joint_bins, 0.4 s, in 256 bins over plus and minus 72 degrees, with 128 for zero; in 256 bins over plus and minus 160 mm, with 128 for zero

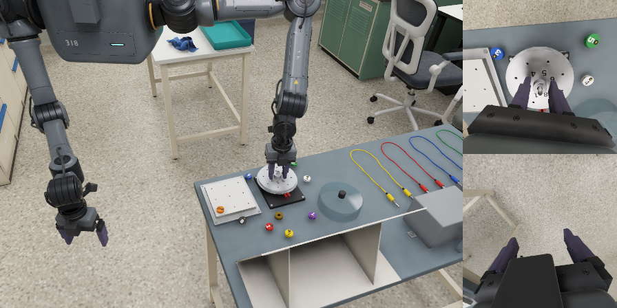R joints 15 -8 -32 79 11 -96 21, 463 -2 857, 0 0 -100, 0 -100 0, 94. L joints 56 102 -109 110 -36 -9 99, 172 562 877, 1 0 -100, -13 99 0, 37. Torso joints 534. Base. Camera 1034 444 1717, -75 -4 -66, -6 100 1

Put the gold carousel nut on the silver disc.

128 128 128 128 128 128 128 255 130 132 136 132 118 129 132 100 128 128 128 128
